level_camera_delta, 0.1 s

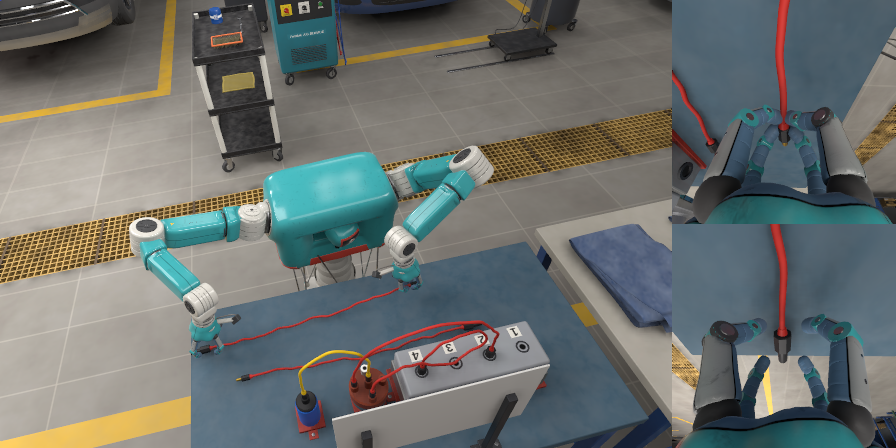R -453 1180 661, -17 98 -7, -49 -15 -86, 54, tips 0 -34 123, 34 0 123, 0 34 123, -33 0 123. L 149 1147 825, 15 99 4, -86 11 50, 11, tips 0 10 120, 10 0 120, 0 -15 122, -15 0 122. Base. Camera 1213, -5 72 69, 100 6 0

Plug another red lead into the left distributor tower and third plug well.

R504514503500500500501t500500500i500500500m500500500r500500500 L500500500500500500489t500475480i466500468m500540464r539500466
